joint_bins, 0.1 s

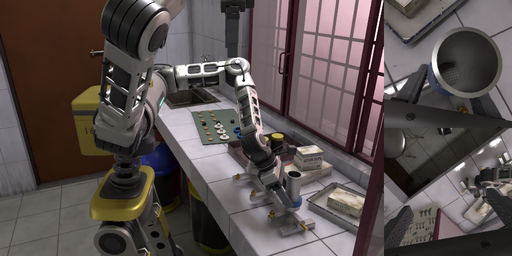R joints 160 31 -110 83 -33 115 -125, 303 -157 1396, 0 0 -100, 0 100 0, 110. L joints 97 5 -124 95 -128 53 96, 495 -36 915, 54 -15 -83, -26 -96 0, 58. Torso joints 467. Base. Camera 267 -850 1506, -7 91 -40, 100 6 -4

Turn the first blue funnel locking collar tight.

128 128 128 128 128 128 128 255 128 128 128 128 128 128 128 121 128 128 128 128
